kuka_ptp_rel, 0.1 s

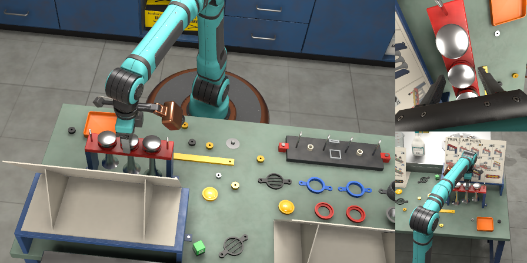R joints 26 6 88 0 86 -110, 659 -286 188, 0 0 -100, -100 9 0, 70. Camera 1609 -146 1374, -64 4 -77, 0 100 5

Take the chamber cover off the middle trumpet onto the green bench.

PTP_REL {A1 0.02, A2 0.05, A3 -0.03, A4 0.02, A5 0.04, A6 -0.02}
GRIP(48.1)
